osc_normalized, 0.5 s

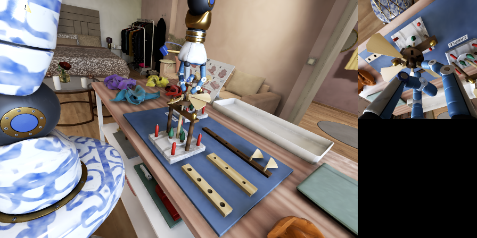R 473 96 242, 3 1 -100, 84 54 3, 28, tips 0 28 103, 16 10 147, -16 9 146. Base. Camera 129 -324 408, 54 70 -47, 82 -55 14

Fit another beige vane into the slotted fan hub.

[0.283, -0.563, -0.004, 0.006, 0.010, -0.220, 0.61, 0.000, 0.000, 0.000, 0.000, 0.000, 0.000, 0.000, 0.000, 0.000, 0.000, 0.000, 0.000]
